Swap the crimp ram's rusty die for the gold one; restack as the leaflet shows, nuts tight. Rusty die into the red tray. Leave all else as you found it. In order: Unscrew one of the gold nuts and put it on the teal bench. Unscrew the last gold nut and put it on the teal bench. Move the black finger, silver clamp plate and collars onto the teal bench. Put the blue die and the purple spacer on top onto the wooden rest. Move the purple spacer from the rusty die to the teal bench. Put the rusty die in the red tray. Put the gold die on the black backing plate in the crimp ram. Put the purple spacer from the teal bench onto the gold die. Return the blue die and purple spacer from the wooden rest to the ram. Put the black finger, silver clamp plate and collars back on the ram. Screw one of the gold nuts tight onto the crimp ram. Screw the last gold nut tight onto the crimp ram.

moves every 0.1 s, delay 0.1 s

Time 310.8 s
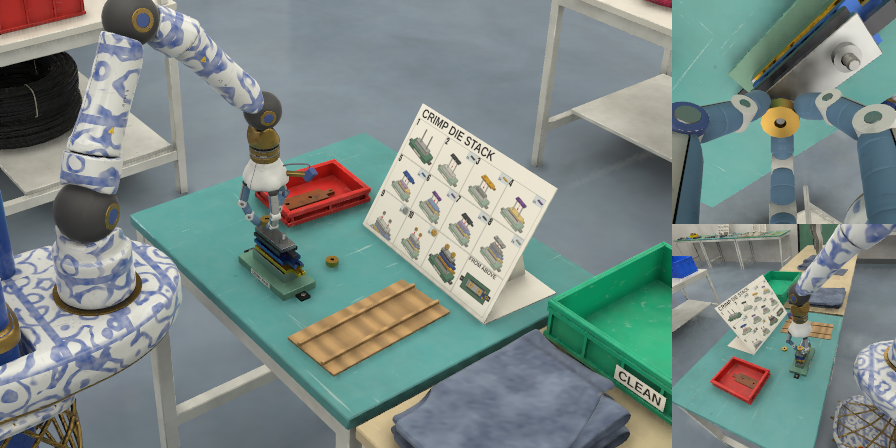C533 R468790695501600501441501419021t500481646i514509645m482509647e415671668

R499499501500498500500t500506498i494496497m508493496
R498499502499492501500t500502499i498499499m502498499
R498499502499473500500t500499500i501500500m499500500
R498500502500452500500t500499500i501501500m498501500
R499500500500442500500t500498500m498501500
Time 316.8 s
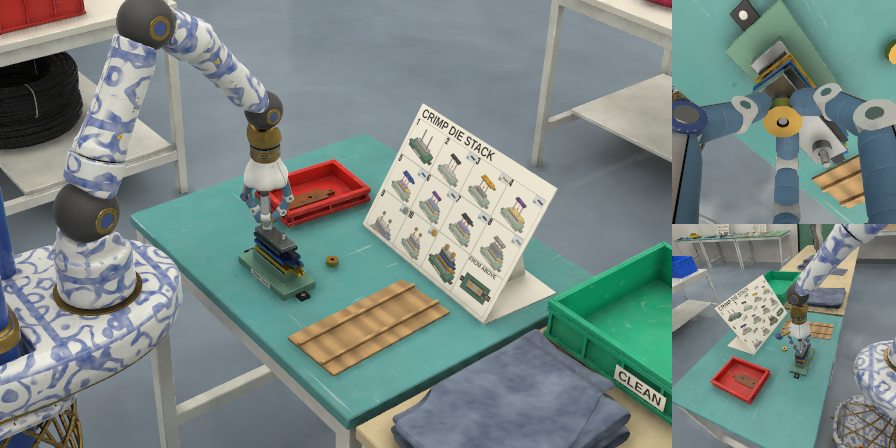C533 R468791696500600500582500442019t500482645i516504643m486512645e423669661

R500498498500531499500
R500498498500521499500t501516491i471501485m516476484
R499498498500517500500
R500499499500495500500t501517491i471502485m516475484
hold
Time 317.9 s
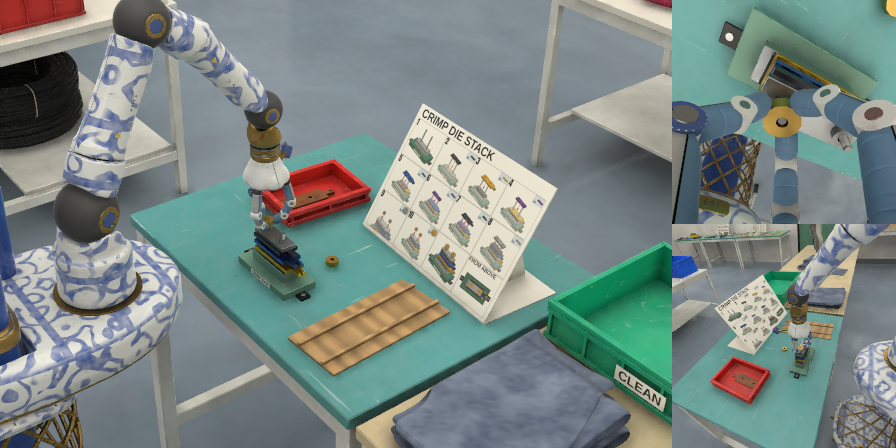C533 R468790696501600500559500419020t500481645i516505644m484512646e421670663

R505471499500486500500t500499500i501501500
R517480501500478500500t500495501i506503501m495503500
R528493502499471500500t500493502i508506502m493503501
R536506503499463500500t500493501i507506502
R540516503500458500500t500495501i504505502m496501501
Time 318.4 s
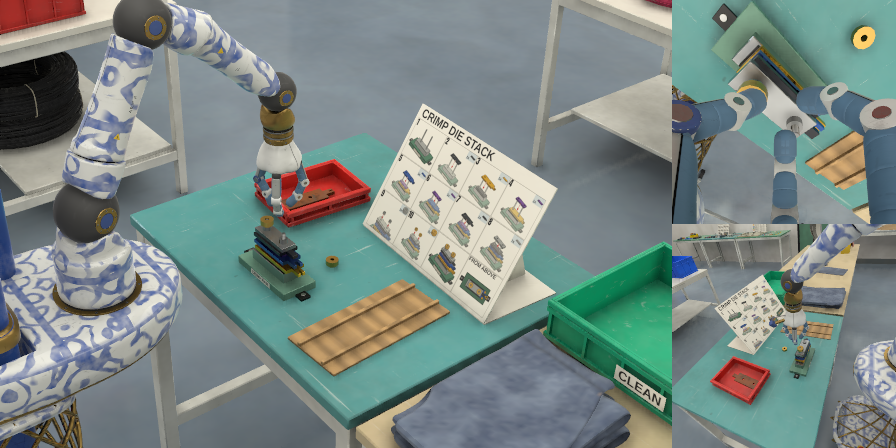C533 R479783697501600500589499455033t500475646i521510645m478513646e425670660

R540525503500456500500
R536530503500455500500i501502501
R530534502500455500500m499501500
R525537502501457499500i501501500
R518535501501463499500i501501500
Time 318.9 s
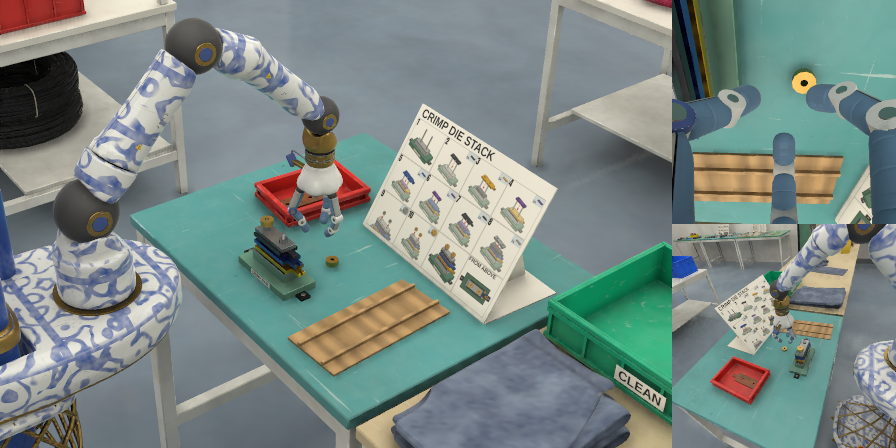C533 R496797699499600499596501528038t500473646i523513646m476514646e442681664

R510530501500469499500
R504521501500479499500
R502513500501487500500
R500506500501494500500
hold
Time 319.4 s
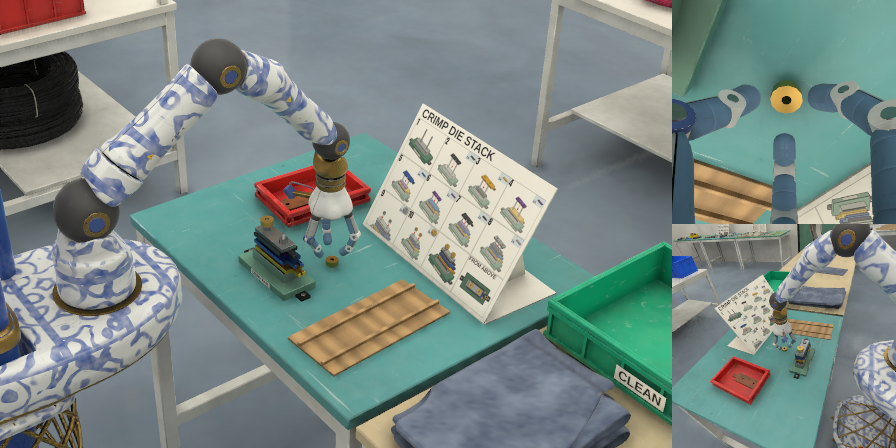C533 R500809699499600500575500566039t500473646i524514646m476514646e452690664

hold
hold
R502503500
R503508501
R503512501
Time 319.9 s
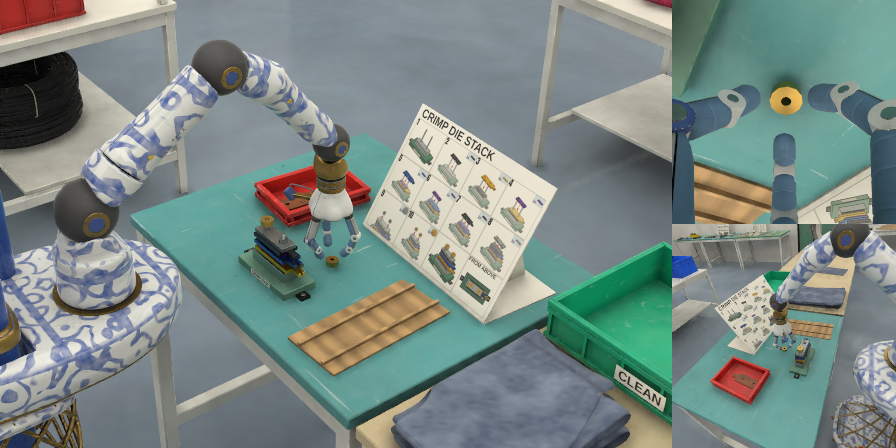C533 R500810699500600500575500566039t500473646i524514646m476514646e452691664

R503515501
R502513500
R500509500
R499504500
hold
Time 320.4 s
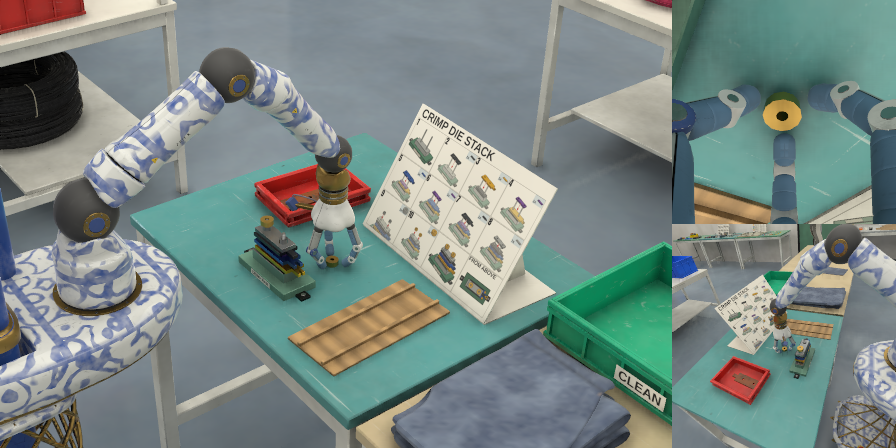C533 R501817700500600500575500566039t500473646i524514646m476514646e455695665

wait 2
Rt500505500i495497500m504497500
Rt500510500i490495500m509494500
Rt500506500i495497500m505497500
Rt500503499i495497498m505497498
Rt500507497i491495495m509495495
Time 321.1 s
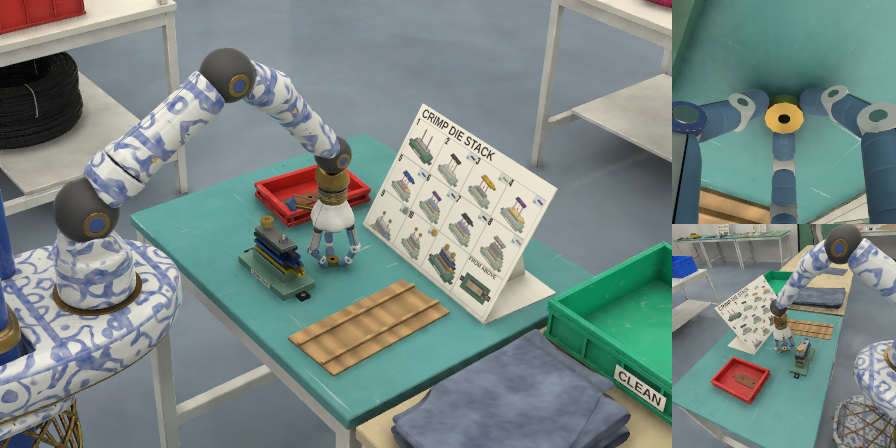C533 R501817700500600500575500566025t500480646i518510647m482511647e455695665

Rt500506498i493496497m507496497
Rt500506498i493496497m507496497
Rt500506498i492496497m508495497
hold
hold
R500494500500498500500
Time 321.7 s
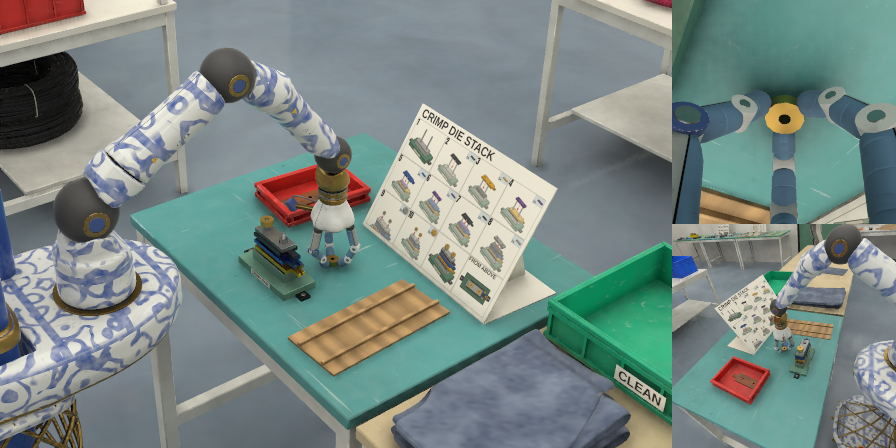C533 R501817700500600500575500566022t500481646i516510646m483510646e455695666

R500488499500495500500
R499483498500484500500
R496479498500471500500
R493476496499460500500t500507497i491494496m510495496
R490474494499454500500t500508496i490493495m511494495
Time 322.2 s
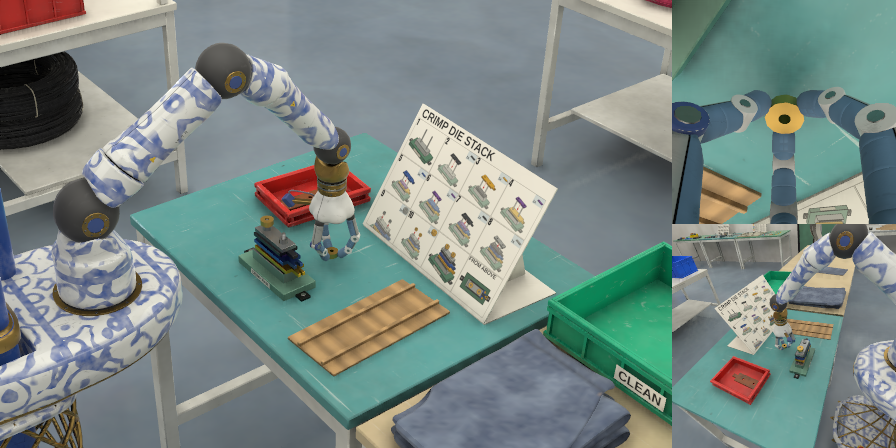C533 R500810699500600500557500582022t500481646i516510646m483510646e454691662

R488473493500452500500t500509496i488493494m512493494
R487473492500451500500
R485475491499451501500
R484476491499451501500
R483477490499451501500
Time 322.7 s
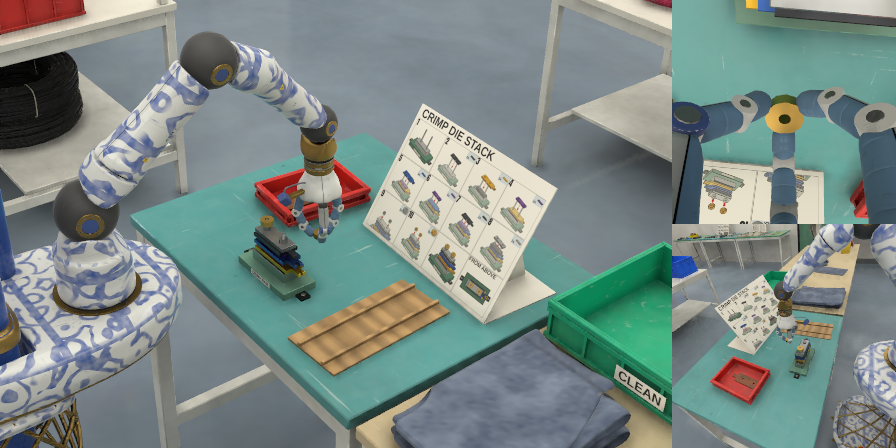C533 R494796695501600500470500596021t500481646i516509646m483509646e449681650

R482478489499451501500
R482479489499451500500
R481480489499451500500
R479483488499452501500e487489478
R479488488499454501500
